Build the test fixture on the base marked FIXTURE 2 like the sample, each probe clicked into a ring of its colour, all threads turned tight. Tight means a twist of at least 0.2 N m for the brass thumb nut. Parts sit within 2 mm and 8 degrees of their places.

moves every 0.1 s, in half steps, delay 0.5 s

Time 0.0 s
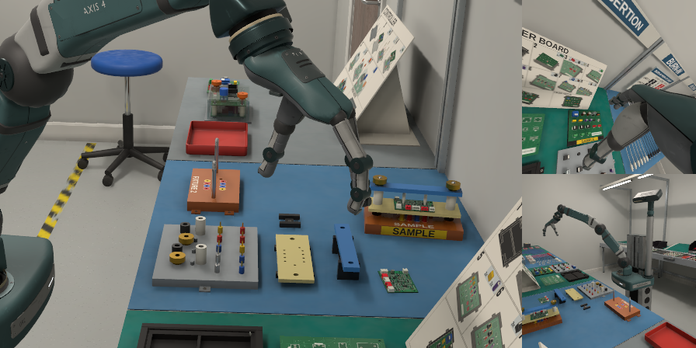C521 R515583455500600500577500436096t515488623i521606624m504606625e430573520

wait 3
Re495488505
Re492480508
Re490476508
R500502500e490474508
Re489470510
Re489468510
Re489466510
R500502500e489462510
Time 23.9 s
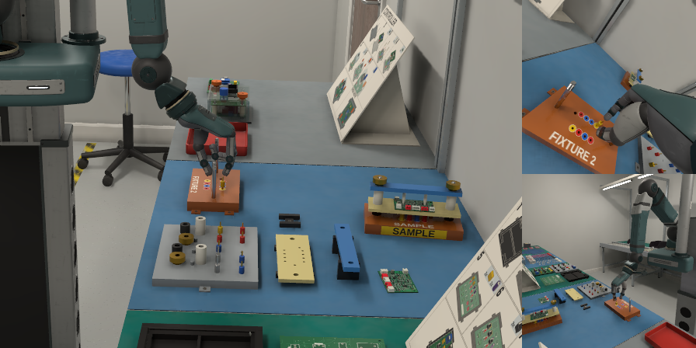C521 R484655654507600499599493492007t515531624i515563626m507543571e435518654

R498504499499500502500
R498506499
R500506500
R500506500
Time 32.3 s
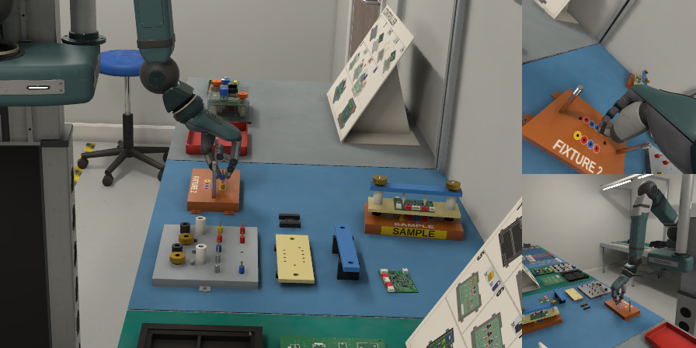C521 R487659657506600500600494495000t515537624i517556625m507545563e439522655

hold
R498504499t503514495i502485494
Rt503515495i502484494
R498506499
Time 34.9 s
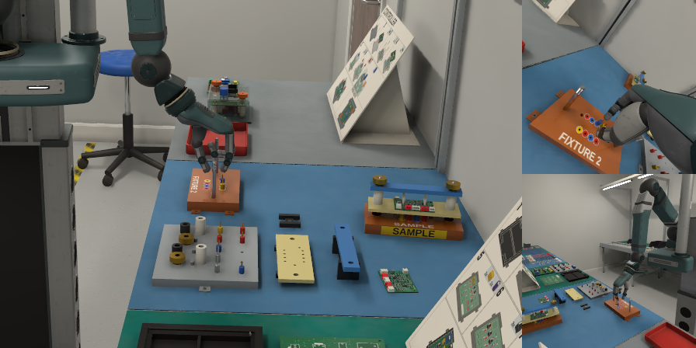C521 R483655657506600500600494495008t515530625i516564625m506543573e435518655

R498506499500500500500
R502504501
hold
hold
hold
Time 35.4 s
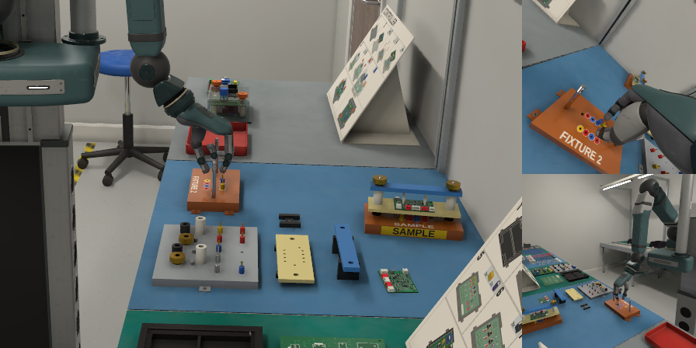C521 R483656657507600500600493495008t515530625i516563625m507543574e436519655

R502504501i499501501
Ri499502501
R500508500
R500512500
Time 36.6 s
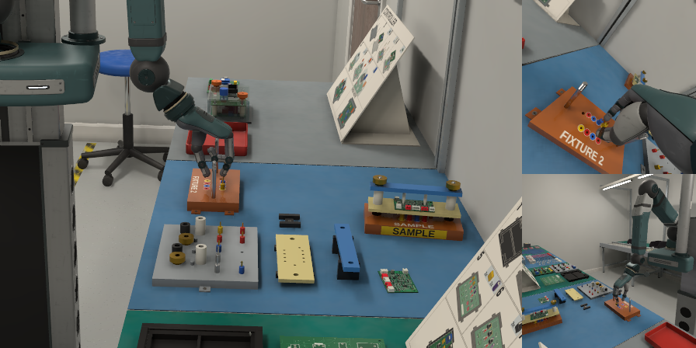C521 R483658657507600500600493495008t515530625i515562625m507543574e438520655

R499468498
R501446490499502502500i500499500
R504430468500508500500
R511426445500514500500
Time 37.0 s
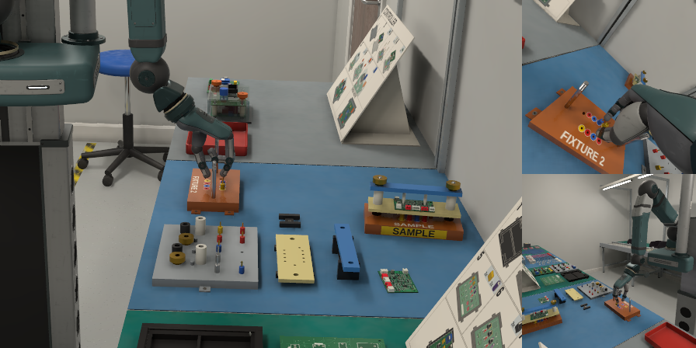C521 R483658657507600500600493495008t515530625i515563625m507543574e438520655

R515442421500520500500
R517462405500522500500
R517480397499524502500
R516490393499524502500
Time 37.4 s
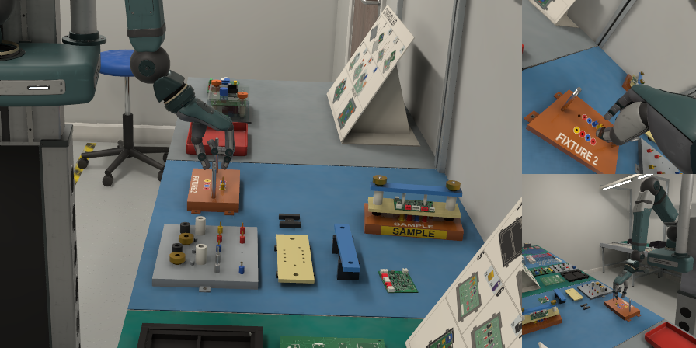C521 R483652656506600499600494495009t515530625i515565626m507543574e432515655

R517500391498522499500
R517508391498522499500
R517514391498522499500
R517518391498520499500
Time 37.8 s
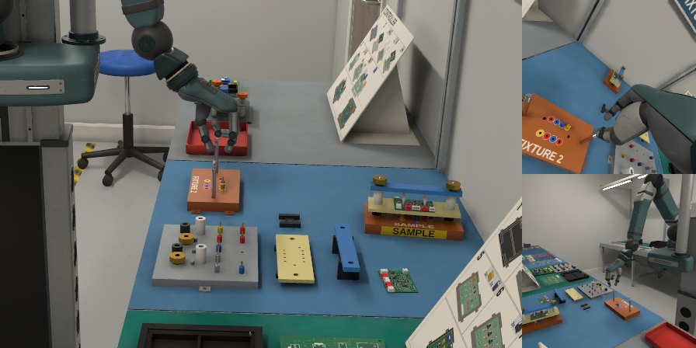C521 R486639641507600499598493481008t515530625i515564626m507543574e422507649

R516522394498518499500
R516528394498518499500
R516532394498518499500
R515536396498516499500
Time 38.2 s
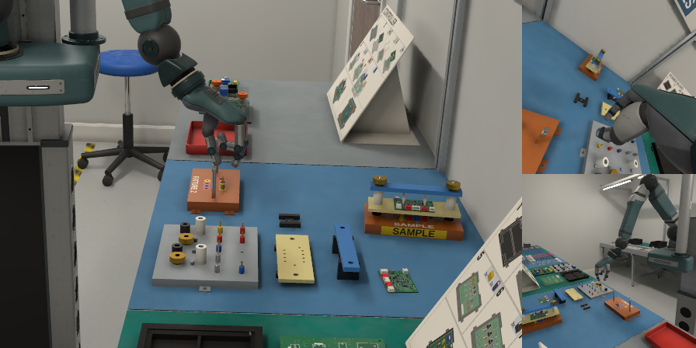C521 R490638618506600498593494464008t515530625i515564626m507543574e422509640

R514540400498514499500
R513546406498514499500
R510554424498510499500
R506560446498506499500
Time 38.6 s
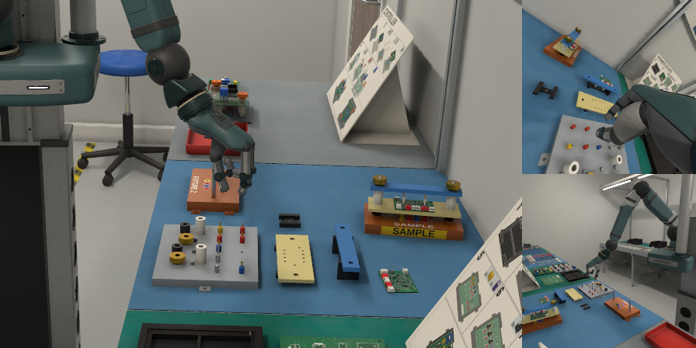C521 R494644593505600497586494450008t515530625i515564626m507543574e427518626

R501554471
R500542492
R498522499
hold
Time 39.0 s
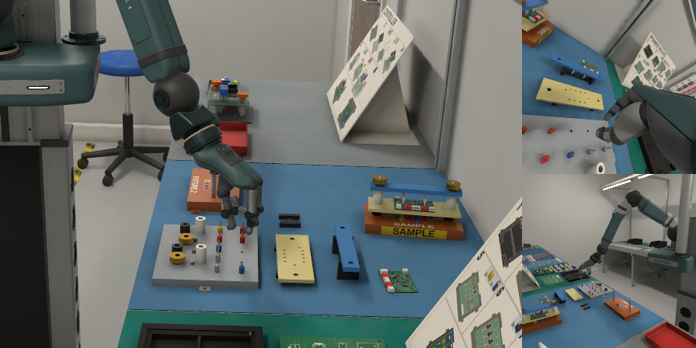C521 R497653572505600497581494441008t515530625i515564626m507543574e431530616

hold
R500500500
Rt500507500i501494500
hold
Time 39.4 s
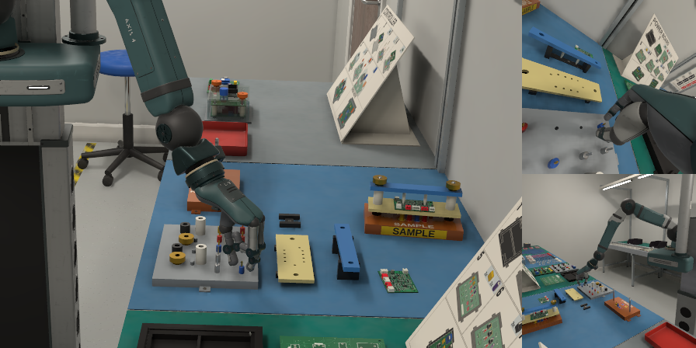C521 R498663567504600496579494440008t515530625i515564626m507543574e434538612

Rt500506500i501494500
Rt500506500i500494500
Rt500506500i500494500
Rt501505498i501495498
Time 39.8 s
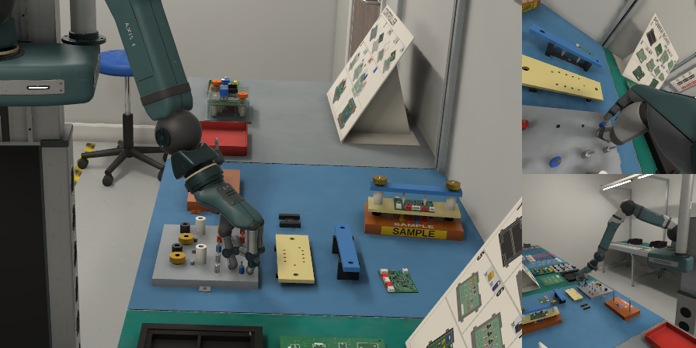C521 R498664567505600496579494440008t515530625i515564626m507543574e434538612

Rt501509496i502491496m500500497
Rt501513494i502488494
R500498500m500500497
R500484500t501513496i502488496m500500497
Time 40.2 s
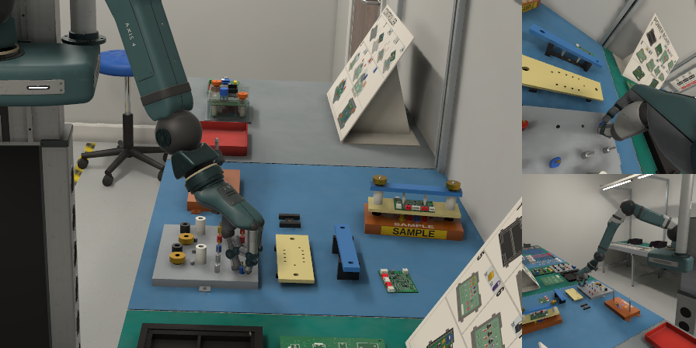C521 R498664567505600496579494440000t515536625i516558626m507543574e434538612

R499470504m500500497
R496460530500498500500t502512496m500500497
R493456558500492500500
R489456582500488500500m500500497
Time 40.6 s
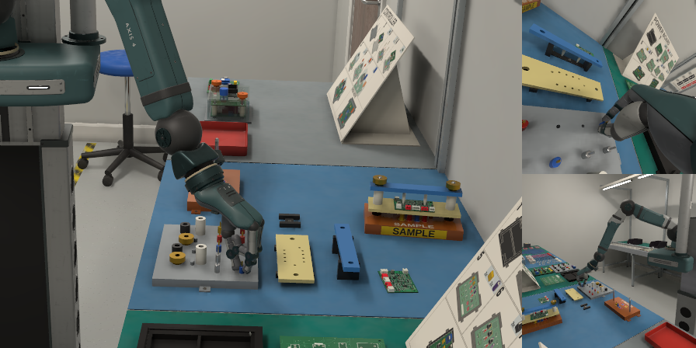C521 R498664567505600496580494440000t515538624i516556625m507543571e434538612

R487460594500486500500
R488462600502484501500
R489464605502484501500m500500497
R490468607502482501500
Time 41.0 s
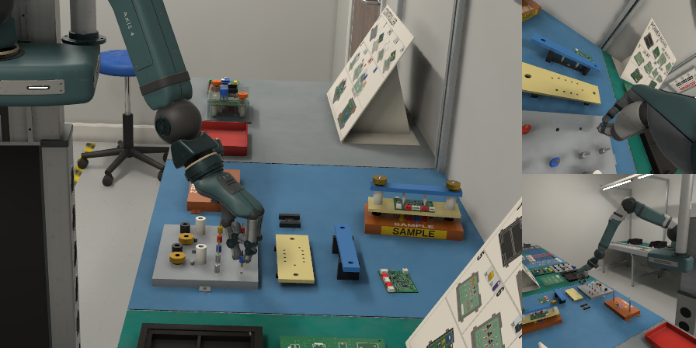C521 R498658570505600496580494440000t515538624i516557626m507543568e432533614

R490472607502480501500
R490476607502480501500m500501499
R488478608502478501500
R489482611500478500500
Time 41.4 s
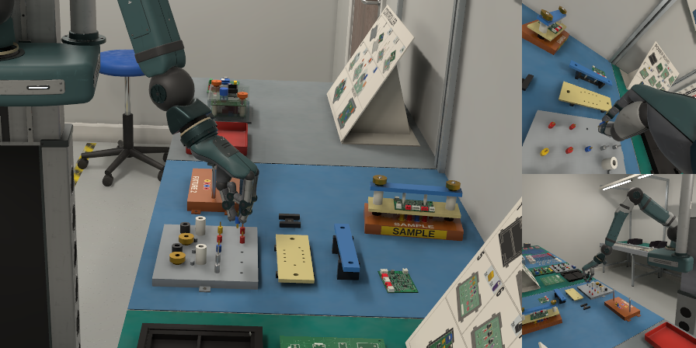C521 R495649589506600496586493449000t515538624i516557626m507544566e429521625

R489486613502476501500
R489494613502476501500
R489504611502476501500
R489518611502476501500
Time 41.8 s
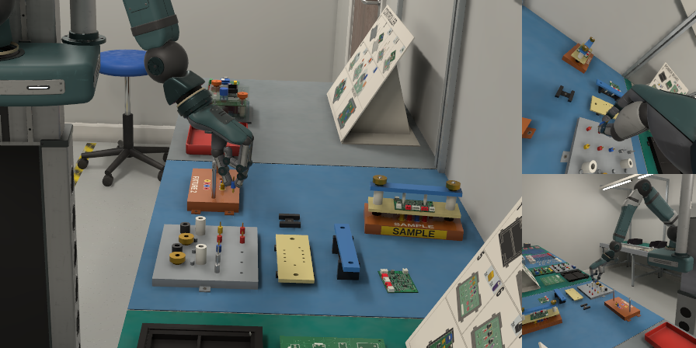C521 R492642614506600497593493463000t515538624i516557626m507544563e425511639

R491534605502476501500
R491558587500480500500
R493576564500484500500
R496568538
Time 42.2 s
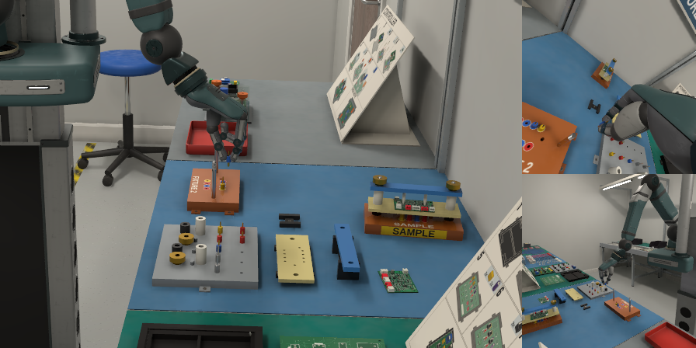C521 R490640635506600498597493478000t515538624i516557626m507545563e423508647

R500550516
R500526506
R499508504500500500500
hold
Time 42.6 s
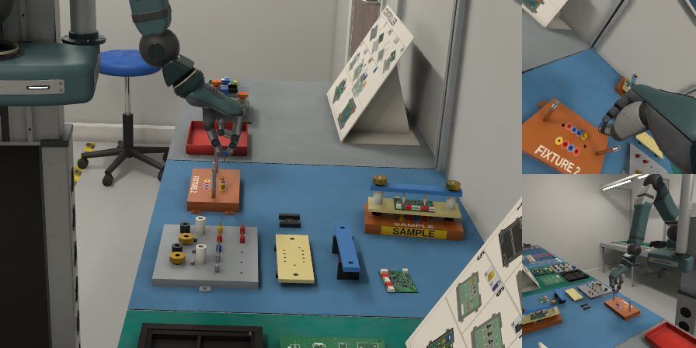C521 R488647655506600499600494495000t515538624i516557626m507545563e429512655

hold
R498502499
R498504499
R498506499
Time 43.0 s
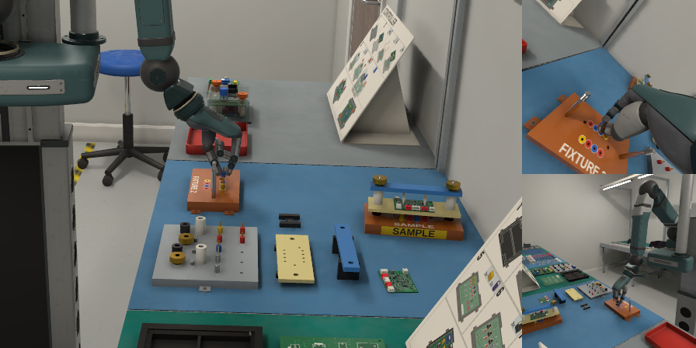C521 R487658660506600500600494498000t515538624i516557626m507545563e438521657

R500508500
R500510500
R498508499
R498506499
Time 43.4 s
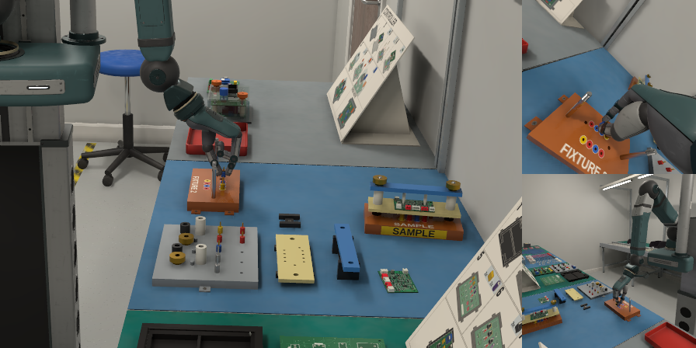C521 R487659660506600500600494499000t515538624i516557626m507545563e438521657

hold
hold
hold
Rt503515495i503483493
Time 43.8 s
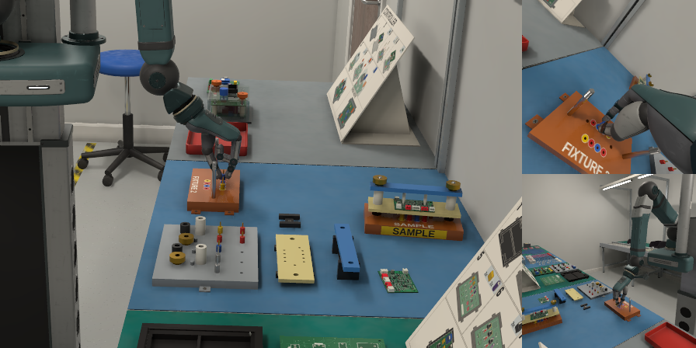C521 R487660660506600500600494499000t515538624i516557626m507545563e440523657

R500504500t503516495i503482493
R500506500t503516494
R498508499
hold
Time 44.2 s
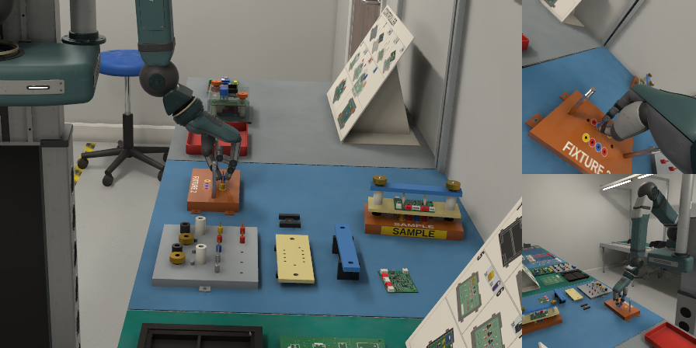C521 R487661660506600500600494499000t515538624i516557626m507545563e440523657

hold
R498502499t502512496i501486495
R498500499t501504499i500495499
Rt500499500i500501500
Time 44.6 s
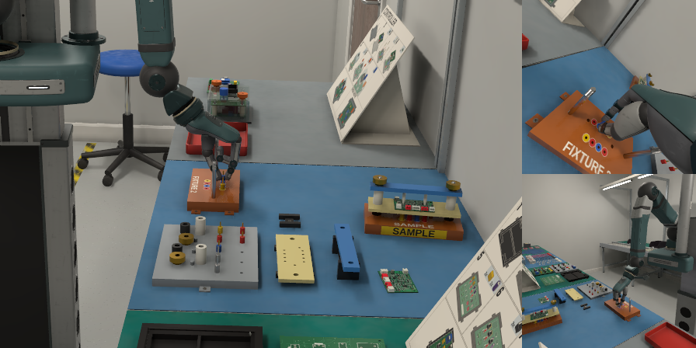C521 R487661660506600500600494499000t515538624i518556626m507545563e440524657

R500500500t500497500i500503500
R500494500t500495500i500505500
R498484499t500493500i499506499m500499505
R492478500i498504499m500498507
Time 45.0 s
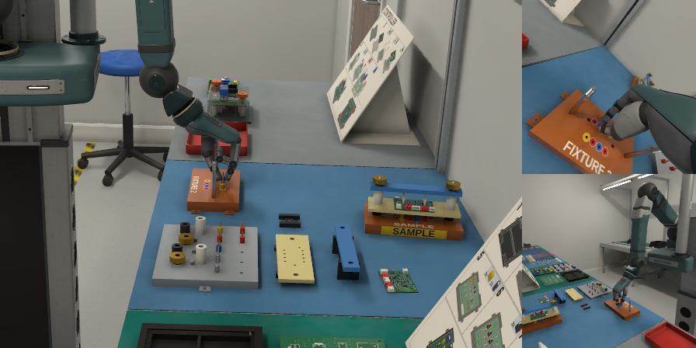C521 R487661660506600500600494499000t515539624i518556626m507545563e440523657

R485476502t500497500m500498507
R483480502i499500500m500500503
R483488502m500500502
R489494501m499500502
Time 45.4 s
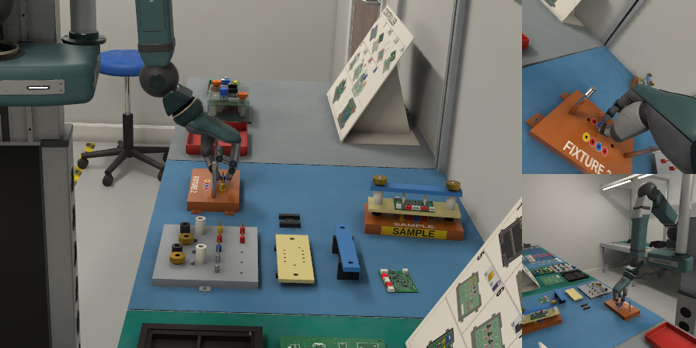C521 R487660660506600500600494499003t515534624i517561626m507545563e439522657

hold
Rm500500502
hold
Rm500501502
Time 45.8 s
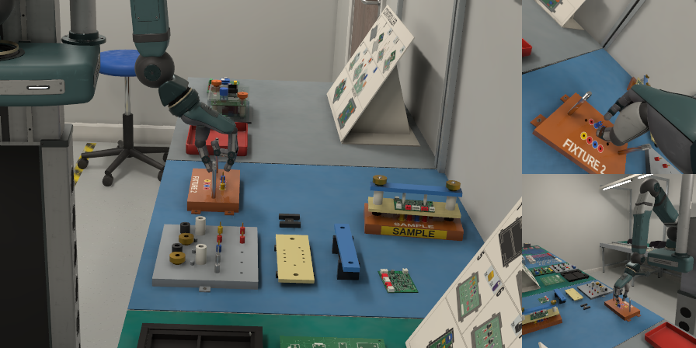C521 R484656660506600500600494499008t515530624i516564625m507542570e436519657

R498504499
R498508499500502500500
R500508500
R500506500
R500504500500500500500
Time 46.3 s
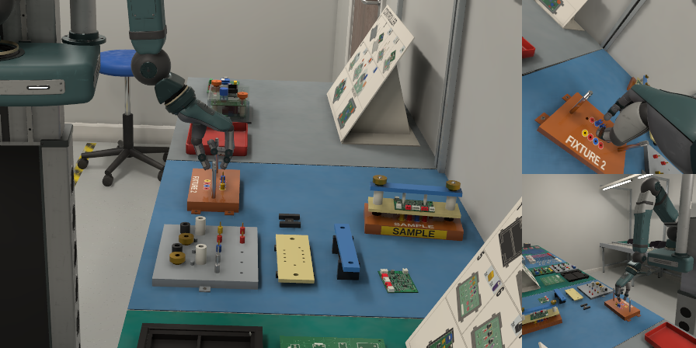C521 R483655660506600500600494499008t515530624i516564625m507542573e435518657

hold
Ri499501500
hold
hold
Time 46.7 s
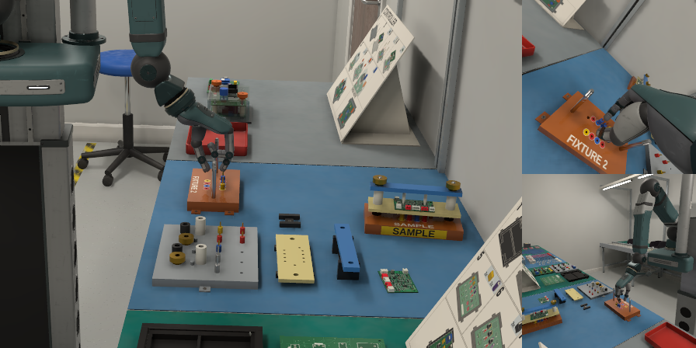C521 R483656660506600500600494498008t515530624i516563625m506543574e436519657

R501504498i499502501
hold
R501508498
R500512500
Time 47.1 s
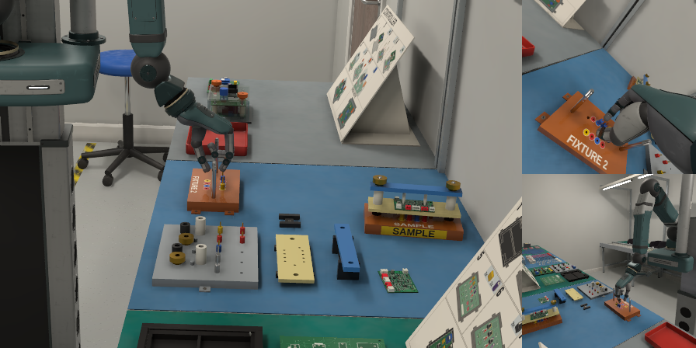C521 R483657660507600500600493498007t515530624i515562625m506543574e436519657

R498516499
R498520501
hold
hold
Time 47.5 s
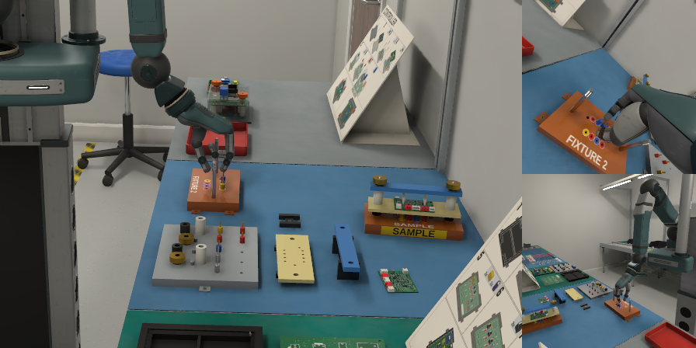C521 R483657660507600500600493498008t515530624i515563625m506543574e437519657

Ri499503501
hold
R498510499
R498504499
